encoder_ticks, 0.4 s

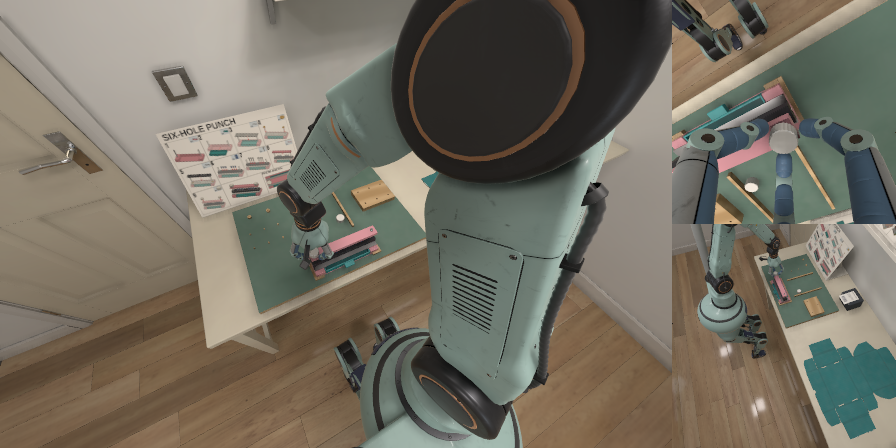R joints -17 10 128 -5 33 -10, 331 107 898, 1 0 -100, 85 52 0, 36, tips 0 -26 147, 23 13 147, -22 13 147. Torso joints 233. Base. Head -26 56. Camera 39 179 1469, 51 -25 -83, -44 -90 0
1852,2160,3501,1987,2424,1936,36,0,-26,147,23,13,147,-22,13,147,233,0,0,2048,1752,2683

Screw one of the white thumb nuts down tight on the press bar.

1852,2160,3501,1987,2424,1924,25,0,-20,147,17,10,146,-19,10,147,233,0,0,2048,1753,2683
